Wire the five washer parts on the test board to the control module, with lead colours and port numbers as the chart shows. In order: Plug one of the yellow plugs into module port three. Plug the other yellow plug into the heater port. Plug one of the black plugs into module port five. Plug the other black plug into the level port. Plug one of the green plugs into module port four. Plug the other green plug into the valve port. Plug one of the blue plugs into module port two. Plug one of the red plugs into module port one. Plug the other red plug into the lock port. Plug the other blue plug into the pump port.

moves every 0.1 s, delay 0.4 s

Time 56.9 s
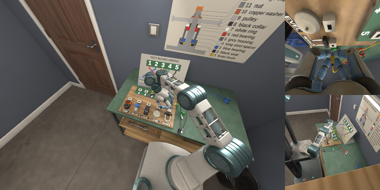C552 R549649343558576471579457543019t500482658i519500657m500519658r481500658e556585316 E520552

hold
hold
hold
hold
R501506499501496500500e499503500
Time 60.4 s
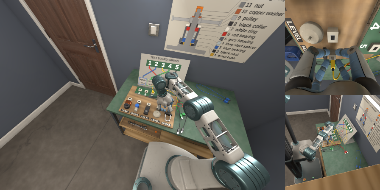C552 R547657343535593488585474546034t500475658i526500657m500528657r473500657e564593307 E520552

R507489497505500513500t500505500i495500500m500494500r506500500e518497477
R510486496506500517500t500511500i489500500m500489500r512500500e522500472
R511486496506500517500t500511500i489500500m500489500r512500500e522498472
R510487497506500516500t500506500i494500500m500494500r506500500e519499473
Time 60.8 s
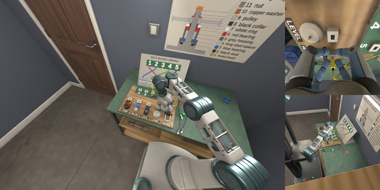C552 R547657343535593488585474546034t500474657i526500657m500527657r474500657e564594306 E520552

R508489498505500515500t500501497i496500496m500493495r507500495e516501476
R505494499503501509500t500506494i487500490m500482488r518500488e509499484
Rt500513490i477500483m500471480r528500480
R500502500t500513491i479500485m500470480r529500480
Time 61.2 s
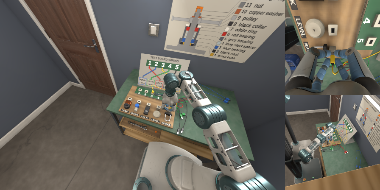C552 R550652342514599496589489545020t500482657i518500657m500521658r480500659e572593295 E520552

R500502500t500507496i488500492m500474484r525500484
R500504500t500501500i497500499m500483491r516500491
R500506500t500494503i506500503m500492496r507500496e498505496
R500507500t500490504i513500505m500499499r500500499e497507494
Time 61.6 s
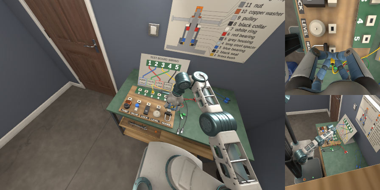C552 R552649342500600501590499544012t500488652i508500651m500520656r482500656e576593288 E520552

R500507500r501500499e498506496
R500507500t500498501i503500501m500492497r507500497e498507496
R500506500t500510495i487500493m500480490r519500490
R500503499t500518490i474500485m500470482r530500482
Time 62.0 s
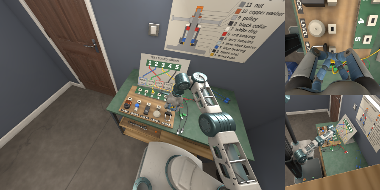C552 R552651342500600500590500544014t500487653i508500651m500520656r482500656e576595287 E520552

Ri478500486r528500482
R500497500t500502498i494500495m500481488r518500489
R499492500t500487504i515500505m500500497r499500498
R500492500t500479506i528500508m500514501r485500502
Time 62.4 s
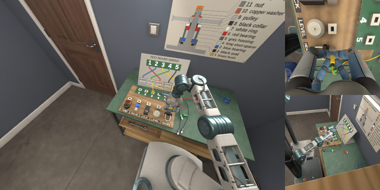C552 R552653342500600501590499544019t500482655i515500653m500520656r481500656e575597286 E520552

R501494500t500478506i528500508m500516502r483500502
R501496500m500516502r482500502
R500496501t500494501i509500502m500507501r492500501
R500496500i503500501m500502500r498500500
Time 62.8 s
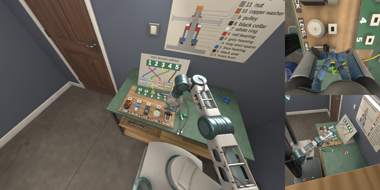C552 R552652342500600501590499544015t500486652i508500649m500520656r481500655e575596286 E520552

R500496500m500499500
hold
Rt500501500i499500500m500499500r501500500
hold
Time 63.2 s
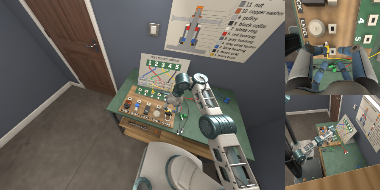C552 R552650342500600501590499544053t500464658i535500657m500536657r464500657e575594286 E520552

hold
R500489500
R500478500
R500476499
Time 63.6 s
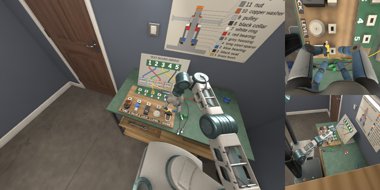C552 R552649342500600501590499544051t500465658i535500658m500535657r465500657e576593286 E520552

R500480499
R500488500
hold
hold
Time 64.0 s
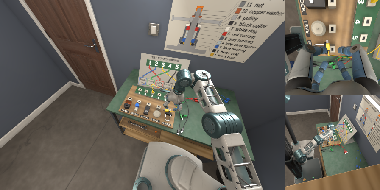C552 R552643342500600501590499544051t500465658i535500657m500535657r465500657e576589285 E520552

hold
R500500499501499506500
R500501498503499513500e508502484
R501501496505499517500
R500501495506498520500e511504476
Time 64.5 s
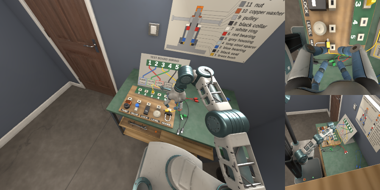C552 R552639341500600501590499544051t500465658i535500657m500535657r465500657e577583285 E520552

R500503497506498522500e512502476
R500503497507499522500
R500502496507499522500
R500503496507498522500
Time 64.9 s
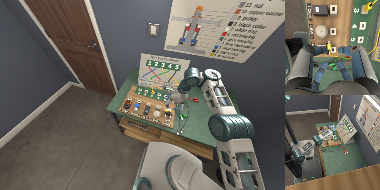C552 R551640341485599505589511545051t500465658i535500657m500535657r465500657e579585280 E520552

R501503497506499519500
R500502498503499512500
hold
R500500500
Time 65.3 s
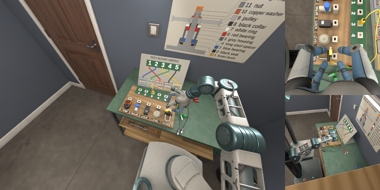C552 R550640339452587514579535550051t500465658i535500657m500535657r465500657e586589270 E520552

hold
hold
Rt500506500i495500500m500495500r505500500
hold
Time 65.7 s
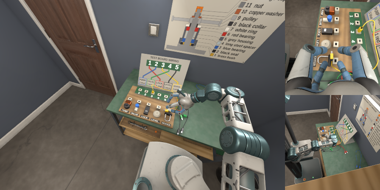C552 R550641339440578517573544553051t500465658i535500657m500535657r465500657e588591269 E520552

Rt500506500i495500500
Rt500504500i495500500m500495500r505500500
Rt500502499i498500499m500498499r502500499
Rt500505498i493500498m500493498r507500498
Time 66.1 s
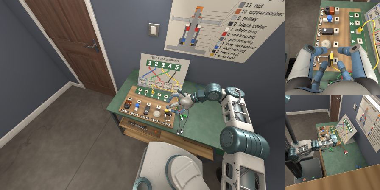C552 R550641339440578517573544553046t500468658i533500658m500533657r467500657e588591269 E520552

Rt500502499i498500499m500498499r502500499
Rt500504501i497500501m500497501r503500501
Ri498500501m500493501r507500501
Rt500503501i497500501m500498501r502500501
Rt500505500i496500500m500496500r504500500
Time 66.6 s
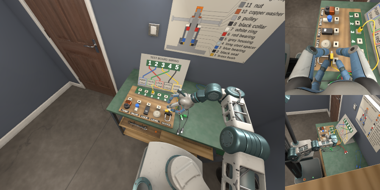C552 R550641339440578517573544553035t500474657i527500657m500528657r472500657e588591269 E520552

Ri495500500m500497500r503500500
Rt500502499i498500499m500498499r502500499
Rt500501500i497500500m500497500r503500500
Rt500503498i496500498m500496498r504500498
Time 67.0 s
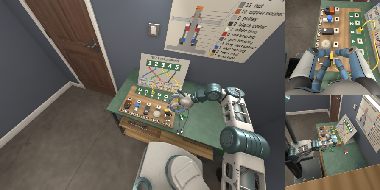C552 R550641339440578517573544553026t500478658i524500657m500522657r478500657e588591269 E520552

Rt500505499i494500498m500494498r506500498
Rt500499500i501500500m500501500r499500500
Rt500501500i498500500m500498500r502500500
Rt500497501i502500502m500503502r497500502
hold
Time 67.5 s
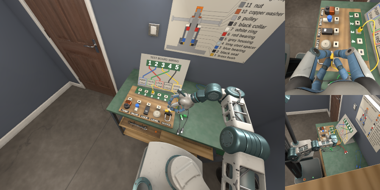C552 R550641339440578517573544553017t500483657i518500656m500518656r482500656e588591269 E520552

Rm500502501r498500501
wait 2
R500498501500500501500
R501496502500500502500e505493502
R501494502500499504500e507488501
R501493502500499505500e509483502
R501491503500499505500e510478502
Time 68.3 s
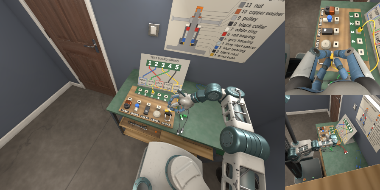C552 R550641339440578517573544553018t500482657i519500658m500519657r481500657e588591269 E520552

R501491503500499505500e511478504
R501491504501499506500e511476502
R501493503501500506500e511473503
R501494502501500505500e510473503
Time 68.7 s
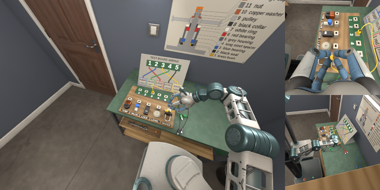C552 R550638340435575516569549553018t500482657i519500658m500519657r481500657e591586270 E520552

R500496501501500504500e508474502
R499498500502501503500e506475503
R499500499502501502500e504476501
R499502497501501501500e503477501
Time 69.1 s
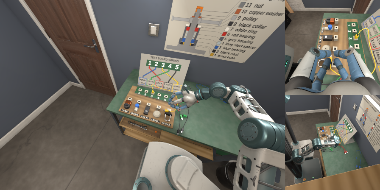C552 R550634341429569516564554554018t500482657i519500658m500519657r481500657e595575271 E520552

R499504496501501501500e502482500
R498505495501501500500e500485499
R498505494e500486499
R498504495501500499500e500489500
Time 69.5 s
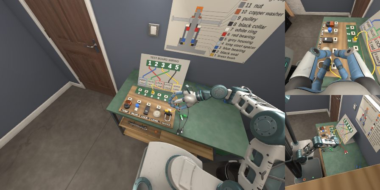C552 R550634341426565518562555555018t500482657i519500658m500519657r481500657e598565272 E520552

R499504497
R499502497
hold
R500500500e499495500
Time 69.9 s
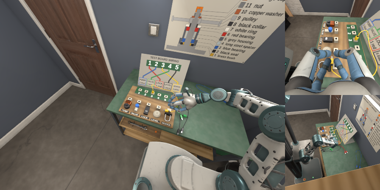C552 R549636339426565520563555555018t500482657i519500658m500519657r481500657e599558272 E520552

hold
hold
R499504500500501500500t500492500i508500500m500507500r492500500
R498508500
R497510500e501500505
